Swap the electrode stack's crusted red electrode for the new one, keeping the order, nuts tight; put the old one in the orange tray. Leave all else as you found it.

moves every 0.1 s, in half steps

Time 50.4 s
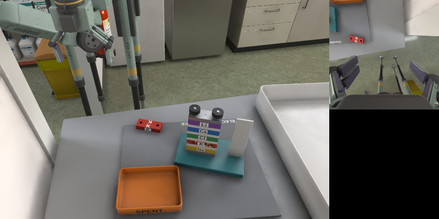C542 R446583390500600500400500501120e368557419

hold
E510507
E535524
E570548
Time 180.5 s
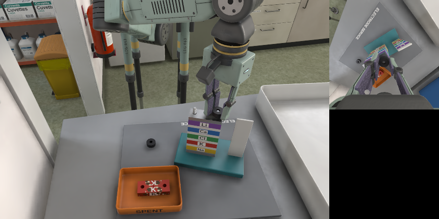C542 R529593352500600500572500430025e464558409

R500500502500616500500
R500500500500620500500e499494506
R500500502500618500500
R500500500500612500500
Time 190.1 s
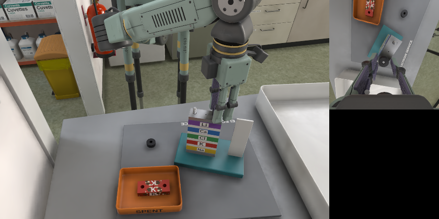C542 R529593352500600500464500593034e464569403

R500502498500384500500e497492506
R498500500500380500500
R498498500500384500500
R500502500500382500500e500496502
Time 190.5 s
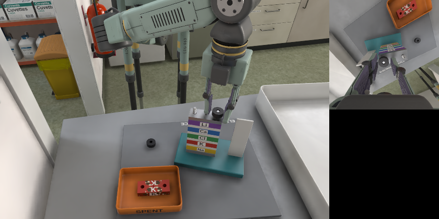C542 R529593352500600500411500545034e464569403

R500500500500382500500
R500498500500380500500
R500500498500380500500
R500502498500390500500
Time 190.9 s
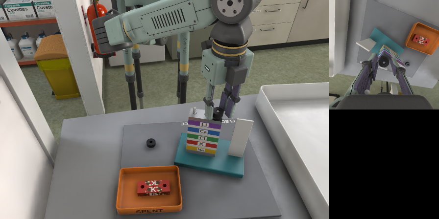C542 R529593352500600500411500454034e464570403

R500500500500428500500
R502500500500472500480
hold
R500500500500510500500
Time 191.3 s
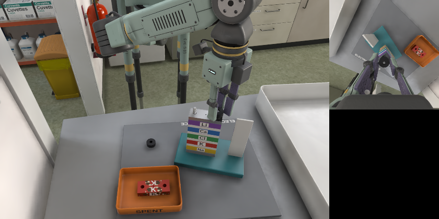C542 R529594352500600500423500436026e465571402

R498500500500548500500
R500500502500590500500
R500500502500612500500
R500500502500616500500
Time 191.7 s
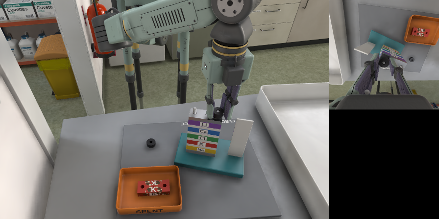C542 R529594352500600500401500484025e464569403

R500500502500616500500
R500500502500620500500
R500500502500618500500e499474512
R500500502500620500500
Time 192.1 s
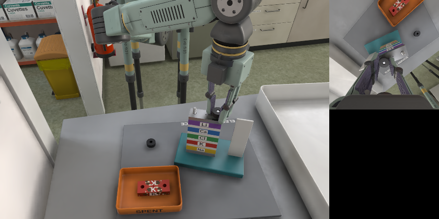C542 R529594352500600500428500570025e463565405

R500500502500618500500
R502500502500618500500
R502500502500618500500
R502500500500618500500
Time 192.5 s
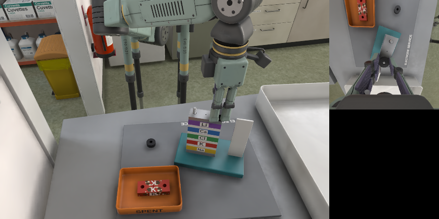C542 R529594352500600500504500600025e463561408

R502500500500620500500e501486506
R502500500500616500500e500496502
R502500500500616500500
R500500500500618500500e500504500
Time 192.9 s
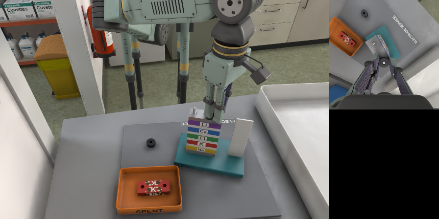C542 R529594352500600500577500564025e464558409

R500500500500618500500
R500500500500618500500e499508496
R500500500500620500500
R500500500500618500500e500496502
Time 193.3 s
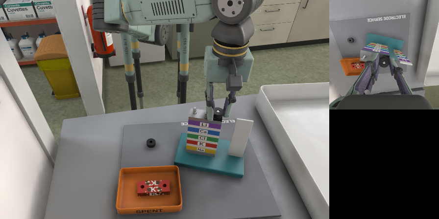C542 R529594352500600500599500487025e464559408

R500500500500618500500e500502500
R500500500500620500500
R500500500500618500500e498504498
R500500500500620500500
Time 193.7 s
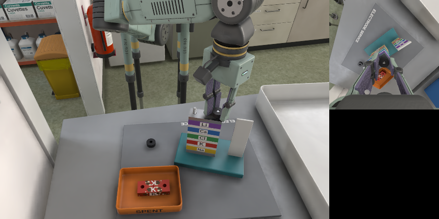C542 R529594352500600500557500418025e464559409

R500500500500620500500e498498502
R498500500500620500500e498502500
R498500500500620500500
R498500500500612500500
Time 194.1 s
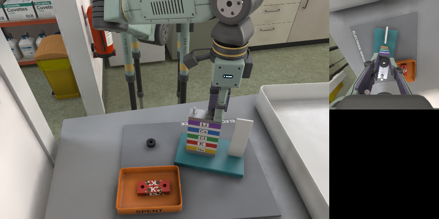C542 R529594352500600500476500403025e463558409

R500500500500572500500
R500500500500528500500
hold
hold
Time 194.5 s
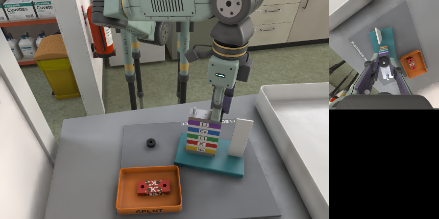C542 R529594352500600500456500410025e464556410

R500500500500500500510
R500500500500492500509
R500500500500452500500
R500500500500412500500e498524486
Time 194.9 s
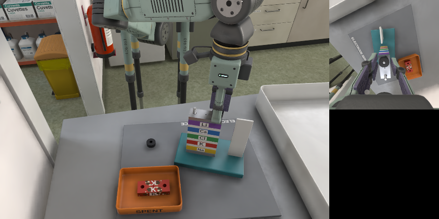C542 R529594352500600500476500403034e464557410

R500500500500390500500
R500500500500384500500
R500500500500384500500
R500500500500384500500
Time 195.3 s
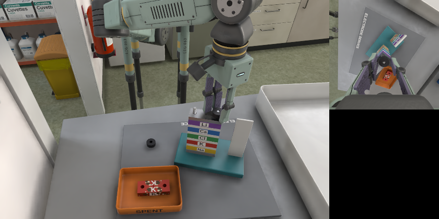C542 R529594352500600500545500411034e463562407

R502502500500384500500
R502500500498384500500
R502500502500384500500
R500500500500384500500
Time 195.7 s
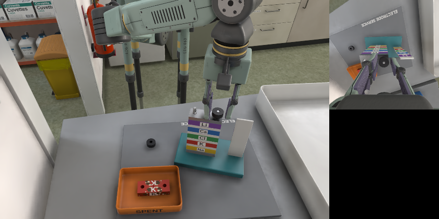C542 R529594352500600500599500483034e463566405

R500502500500384500500
R498500500500386500500
R500500502500386500500e500506498
R500500500500384500500
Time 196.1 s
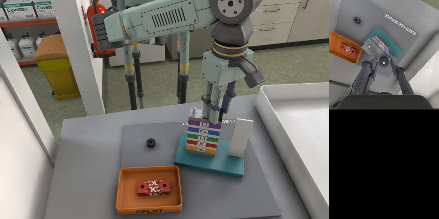C542 R529594352500600500585500552034e464569403

R500500500500384500500
R500500500500384500500e500504498
R500500500500386500500e497488506
R498500500500384500500
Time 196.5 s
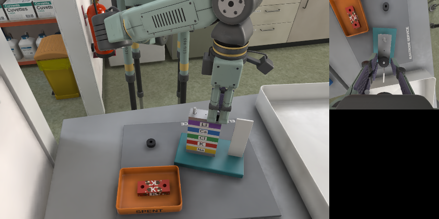C542 R529594352500600500510500599034e464569403

R500500500500384500500
R500502500500384500500e498502500
R500500500500384500500e500492504
R498498500500384500500
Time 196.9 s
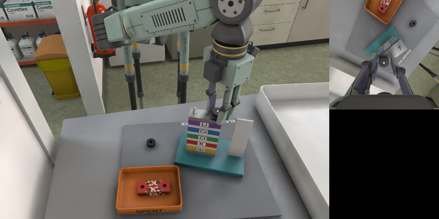C542 R529594352500600500434500575034e464568404

R500500500500384500500e500506498
R500500500500384500500e498494504
R500500500500384500500
R500498500500382500500
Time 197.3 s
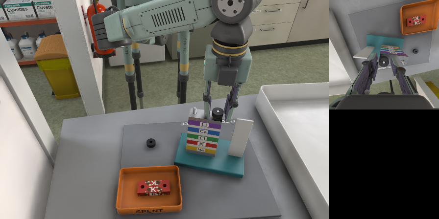C542 R529594352500600500400500502034e464568404

R500502498500384500500
R500500498500392500500
R500500500500430500500
R500500500500470500480
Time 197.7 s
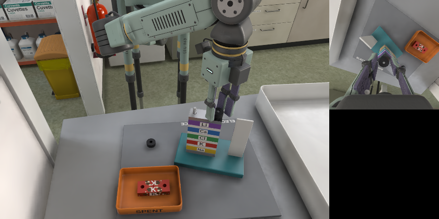C542 R529594352500600500417500444034e464571402

R500500500500496500500
R500500500500508500500
R500500500500546500500
R500500500500584500500
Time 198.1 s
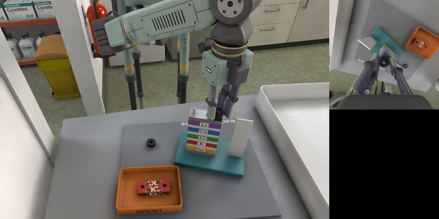C542 R529594352500600500411500453026e464571402

R500500500500606500500
R500500500500610500500
R500500500500610500500
R500500500500610500500
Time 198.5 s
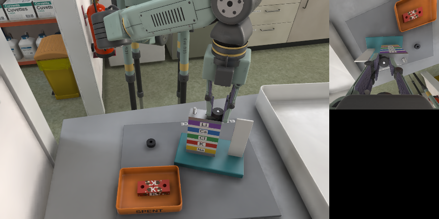C542 R529594352500600500407500537025e463568404

R500500500500608500500
R500500500500610500500
R500500500500610500500
R500500500500608500500
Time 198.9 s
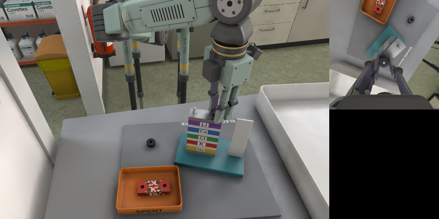C542 R529594352500600500459500591025e463564406

R500500500500608500500
R500500500500610500500
R500500500500610500500e502472514
R500500500500612500500
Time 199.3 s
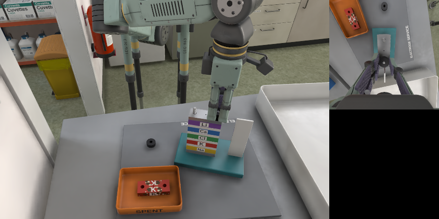C542 R529594352500600500534500594025e463560408

R500500500500614500500e502494502
R500500500500614500500
R498500502502614500500e499508496
R500500500500606500500
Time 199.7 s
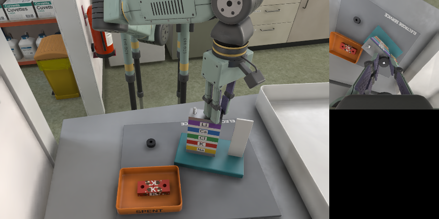C542 R529594352500600500590500544026e463559409

R500500500500572500500
Re498502500
hold
hold
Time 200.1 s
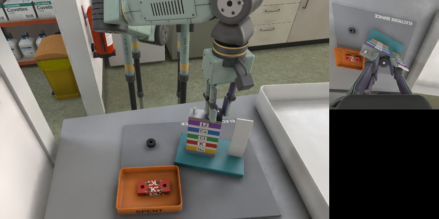C542 R529594352500600500597500524025e463559408

R500500500500502500510
R500500500500502500509
hold
hold
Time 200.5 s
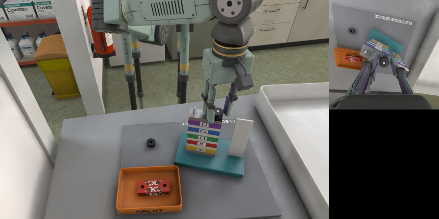C542 R529594352500600500597500523034e463559408

hold
hold
R500484500500484500500
R498468502500468500504
R487462504500458500500
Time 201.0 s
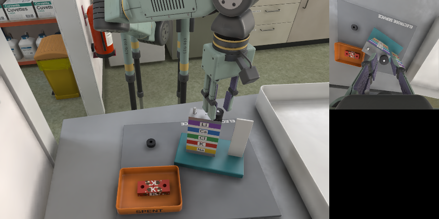C542 R529590352500600500593500537037e464559408

R473468507500458500500
R446480511500458500500
R423492519500460500500
R404500524502458500500
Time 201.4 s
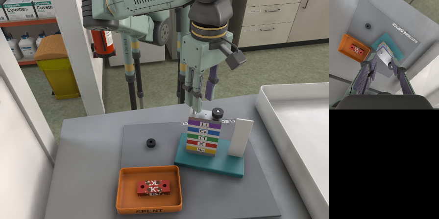C542 R519586355500600499580500560038e456558411

R398504528502458500500
R400518526502460500500
R408536523500460500500
R427560517502460500500
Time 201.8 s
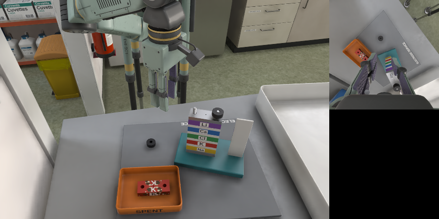C542 R499590360501600499560500580038e439563418

R442582513502458502500
R461598509502458502500
R473606507500458500500e455540521
R481604506500458500500e466532518
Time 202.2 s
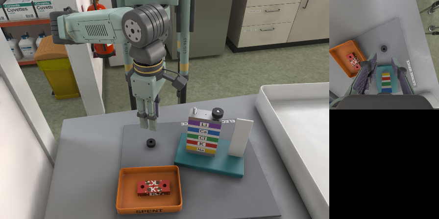C542 R489612362500600500529500596038e427574422

R485594504500460500500
R492572503500466500500
R498550502500474500500
R500524500500486500500
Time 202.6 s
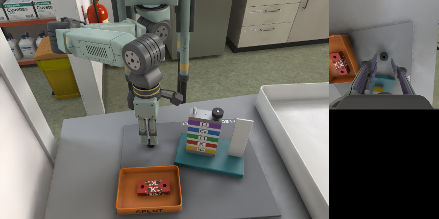C542 R488624363500600500509500600038e423581423

R500508500
hold
R500500500500500500500
hold
R500510500
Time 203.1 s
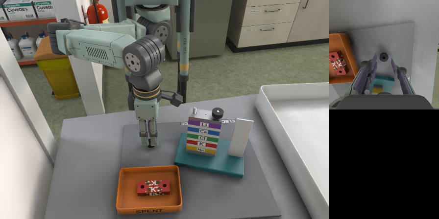C542 R488626363500600500506500600038e423582423

R500520500
R500528500
R500530500
R498526500
